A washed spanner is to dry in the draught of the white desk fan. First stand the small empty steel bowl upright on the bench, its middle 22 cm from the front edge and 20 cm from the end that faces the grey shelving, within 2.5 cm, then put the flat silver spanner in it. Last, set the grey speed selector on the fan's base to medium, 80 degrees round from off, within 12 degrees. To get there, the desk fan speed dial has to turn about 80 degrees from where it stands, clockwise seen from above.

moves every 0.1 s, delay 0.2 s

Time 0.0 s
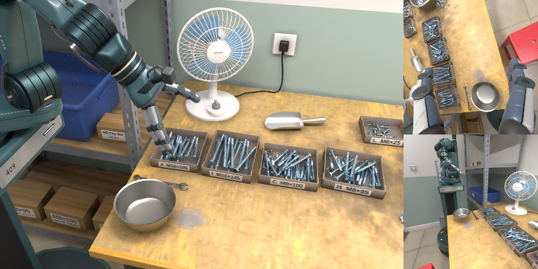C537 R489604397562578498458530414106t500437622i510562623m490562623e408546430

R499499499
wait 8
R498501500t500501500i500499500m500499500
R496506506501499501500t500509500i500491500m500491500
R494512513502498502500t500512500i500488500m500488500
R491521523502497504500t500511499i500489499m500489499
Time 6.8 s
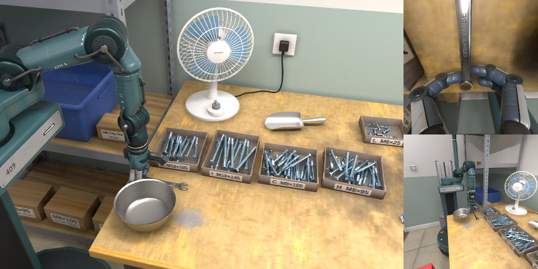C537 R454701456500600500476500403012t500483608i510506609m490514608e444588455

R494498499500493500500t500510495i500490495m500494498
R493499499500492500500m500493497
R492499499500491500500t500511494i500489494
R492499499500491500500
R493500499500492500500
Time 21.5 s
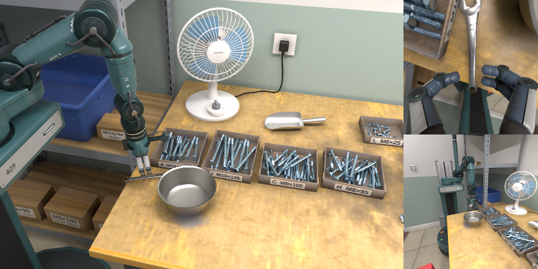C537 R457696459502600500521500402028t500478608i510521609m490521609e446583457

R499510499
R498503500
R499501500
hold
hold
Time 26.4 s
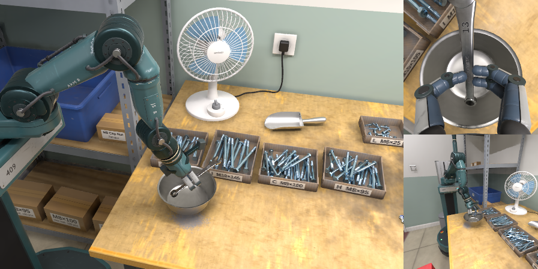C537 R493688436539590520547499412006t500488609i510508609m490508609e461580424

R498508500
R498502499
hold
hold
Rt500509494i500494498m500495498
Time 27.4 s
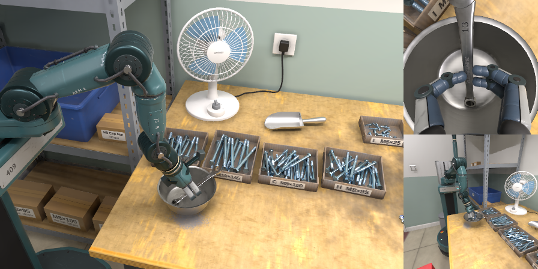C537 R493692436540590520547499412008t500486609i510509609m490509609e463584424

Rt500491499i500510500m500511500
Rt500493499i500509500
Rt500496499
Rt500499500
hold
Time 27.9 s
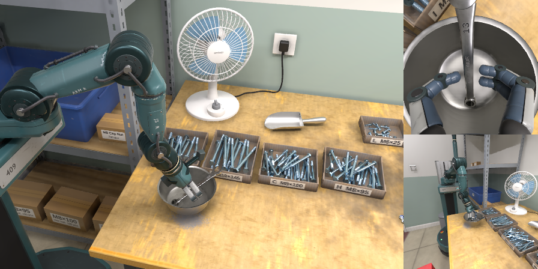C537 R493692436540590521547499412027t500478608i510520609m490520609e463584424

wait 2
R498492499
R497483498
R494471499501500500500
R493461502502499499500
R496462516504497495500
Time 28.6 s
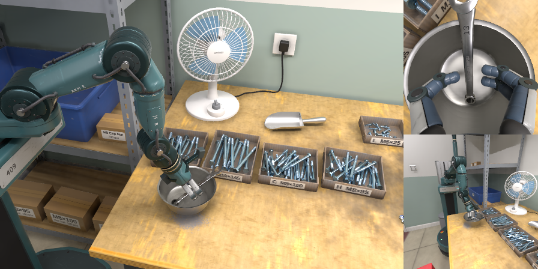C537 R492687436540589521547499412028t500478608i510521609m490520609e460577423

R500470531506496491500
R503480543508495489500
R505487548509494488500
R506492549509494488500
R506495550509494488500
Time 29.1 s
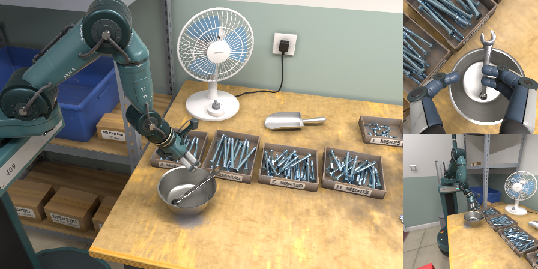C537 R493671451550581532553501415028t500478608i510521609m490520609e453569432

R506498550508494489500
R506501550508495491500
R506504550507496492500
R506507549506496492500
R506509549505497493500
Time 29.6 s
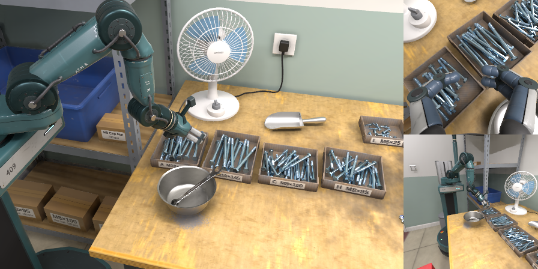C537 R497670479559564549562503421028t500478608i510521609m490520609e454578449

R506511548504498494500
R505511549504497494500
R505511549504497494500
R506511547504498494500
R506511544504498495500
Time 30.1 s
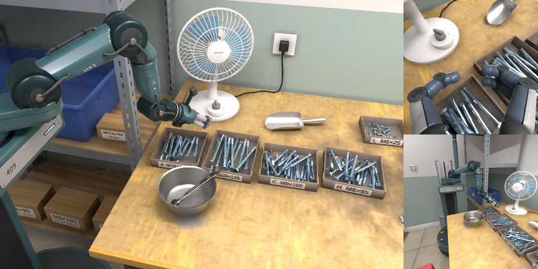C537 R501676507563552558567501426028t500478608i510521609m490520609e452592467

R504508535503498496500
R502505524502499497500
R501502512501499498500
hold
R499499499
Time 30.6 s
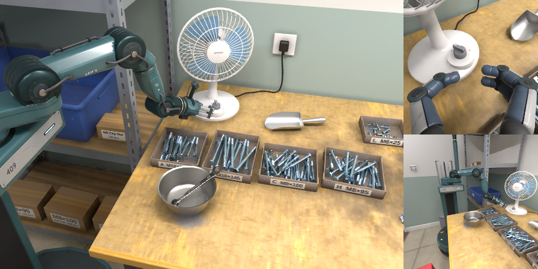C537 R504681526564544562569500428028t500478608i510521609m490520609e448603475

hold
hold
hold
Re499502503
R499498499
Re498501502
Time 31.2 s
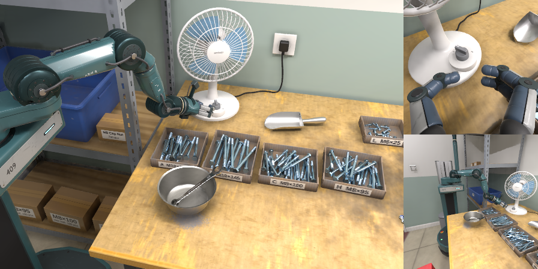C537 R504681526564544563570500428028t500478608i510521609m490520609e448603475

Re498501501
Re498502500
Re498502499
Re497503499
Re497503498
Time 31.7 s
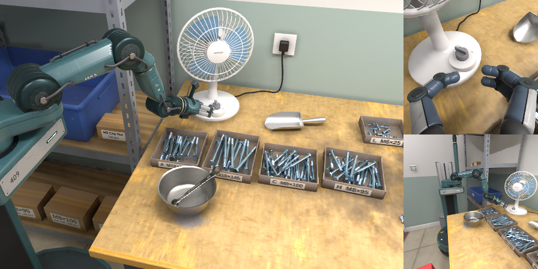C537 R504680526564544563570500428028t500478608i510521609m490520609e447603475

Re497504498
Re496504498
Re495505498
R499499500e495505498
Re496505498
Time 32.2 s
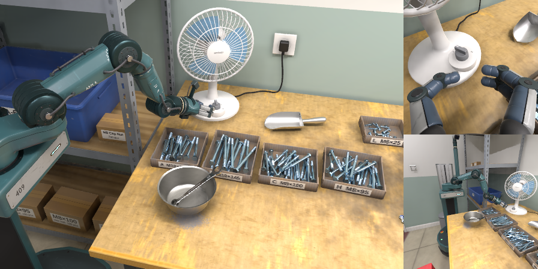C537 R504681526564544562570500428028t500478608i510521609m490520609e445604474

Re497504499
hold
R499500499
R499500499
hold
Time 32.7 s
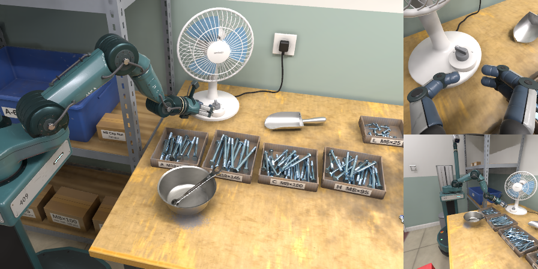C537 R504680526564544563570500428028t500478608i510521609m490520609e444605473

hold
R505502506t500493500i500508500m500508500
R511505513t500491501i500509500m500509500
R516507519
R519508522
R517507520t500499500i500501500
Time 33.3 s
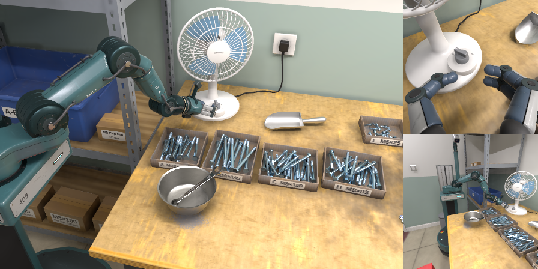C537 R509683532564544563570500428043t500471609i510528609m490528609e445611475

R513505514501501499500t500500499
R508504509
R504504506500500500500
R502502504
R502499503
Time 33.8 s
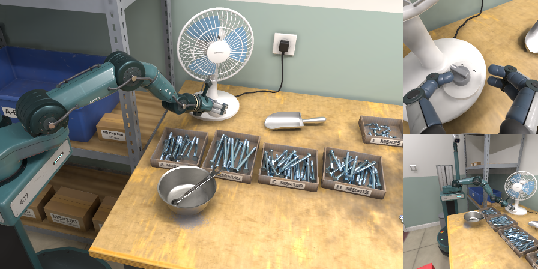C537 R515686539565543562569500428045t500470608i510529609m490529609e446621477

R503499503
R503499503
R503499502
R504499502t500501500
R504498501
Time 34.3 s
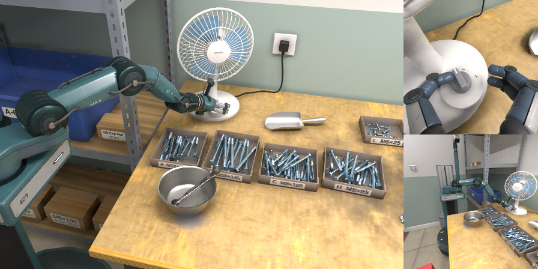C537 R518687541565544562569500428045t500469608i510529609m490529609e447624478

R504498500
R504499499
R503499498
R502499498
hold
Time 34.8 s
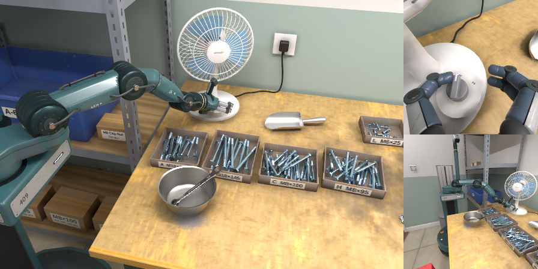C537 R520687542565544562569500428045t500470608i510529609m490529609e447627477

hold
hold
hold
R498498499
R497497499
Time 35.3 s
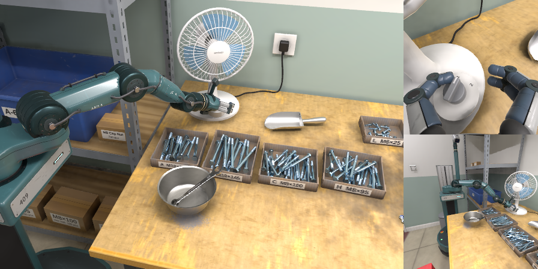C537 R521687542565544562569500428045t500470608i510529609m490529609e448628477

hold
hold
hold
hold
hold
